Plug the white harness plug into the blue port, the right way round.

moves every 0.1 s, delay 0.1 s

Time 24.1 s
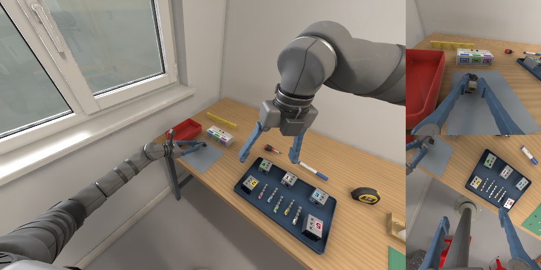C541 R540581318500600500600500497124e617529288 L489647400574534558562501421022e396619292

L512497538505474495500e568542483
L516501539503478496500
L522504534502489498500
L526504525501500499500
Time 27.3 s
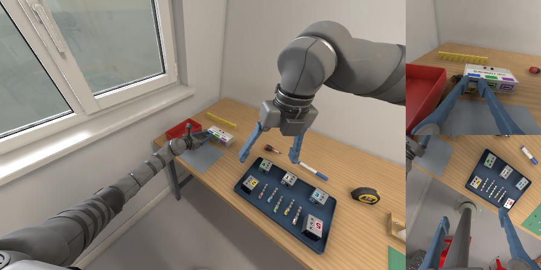C541 R540581318500600500600500497124e617529288 L506647421567528569571501430022e419619305

L501501500
L500501500
hold
hold
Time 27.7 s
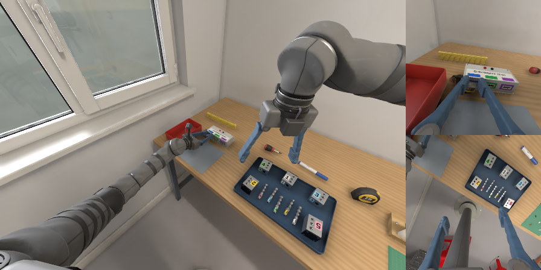C541 R540581318500600500600500497124e617529288 L505647420567527569571501430022e419619305

L501501500500500500510
L501501500500500500505
hold
hold
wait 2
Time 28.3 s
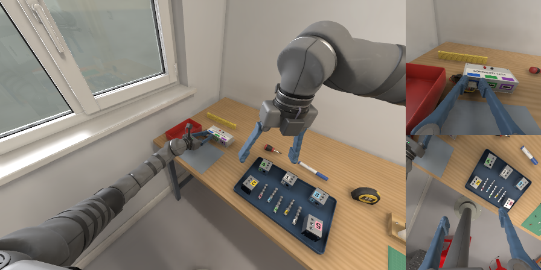C541 R540581318500600500600500498124e617529288 L506648420567528569571501430027e419620305

L500499500e497498502
L500497500496499503500
L499494500492497507500
L496494499492497507500
L494496496
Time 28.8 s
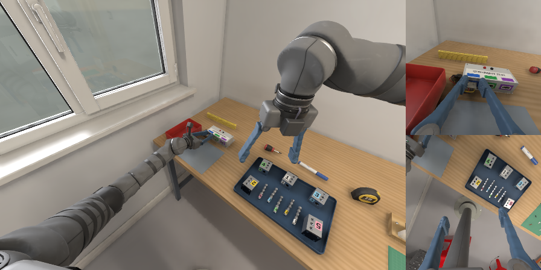C541 R540581318500600500600500498124e617529288 L506646420565534568572501431027e419619306

L492499494497499502500
L492500492
L495503494
L498508498500500500500
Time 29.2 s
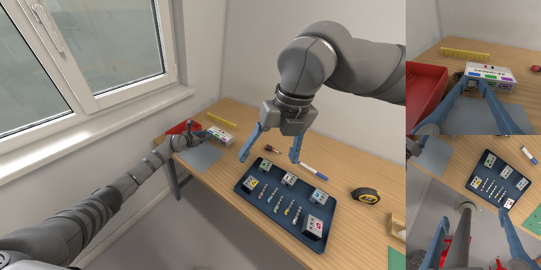C541 R540581318500600500600500497124e617529288 L503646418563538568573500432027e416619304

L500508500
hold
L500502500
hold
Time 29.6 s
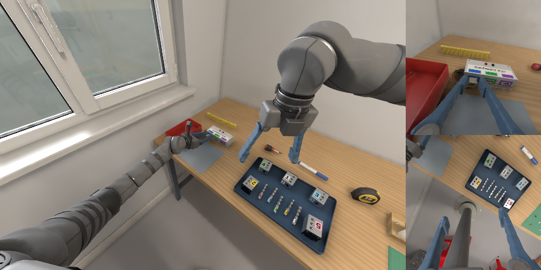C541 R540581318500600500600500497124e617529288 L503648418563538568573500432027e416620304

hold
hold
hold
hold
L500500500500500500473
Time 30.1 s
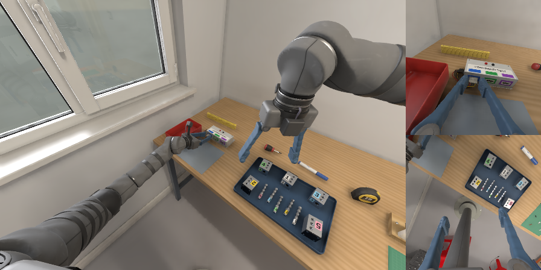C541 R540581318500600500600500497124e617529288 L503648418563538568573500432027e416620304

hold
hold
hold
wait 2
L499500500
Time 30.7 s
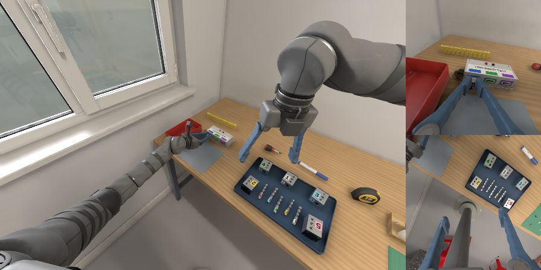C541 R540581318500600500600500497124e617529288 L503648418563538568573500432000e417620304

hold
L500501501
L502500503
L504500505
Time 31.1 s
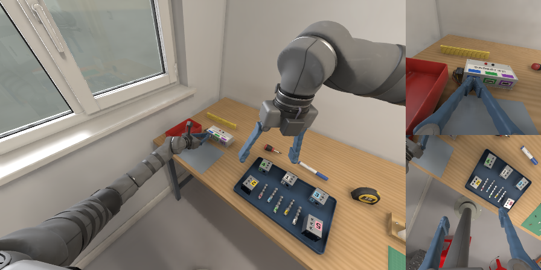C541 R540581317500600500600500497124e617529288 L503648418563538568573500432000e417620304

L505500507
L506499508501500499500
L507499509
L508499510502499499500
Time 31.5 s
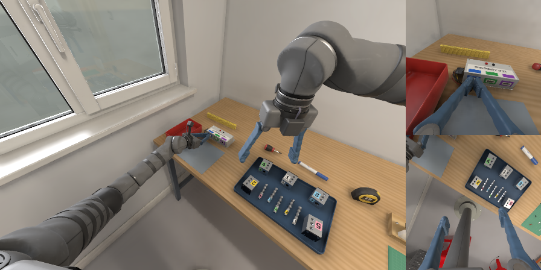C541 R540581318500600500600500497124e617529288 L504648419563538568573500432000e418619305

L508499509502499499500
hold
hold
hold
